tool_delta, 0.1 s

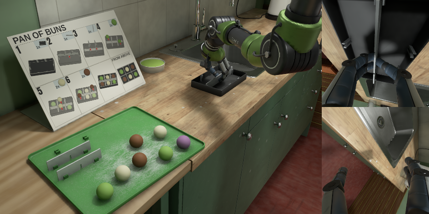R 606 412 1252, -17 77 62, -20 -64 74, 126, tips 0 -75 146, 12 74 147, -12 74 147. L 227 512 1119, 34 93 16, -72 15 67, 0, tips 0 8 144, 12 -6 146, -12 -6 146. Base. Camera 540, 0 50 87, 100 1 0

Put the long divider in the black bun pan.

R500500500i500500500m500500500 L500501505500500500500t500480489i500519489m500519490 B500500500
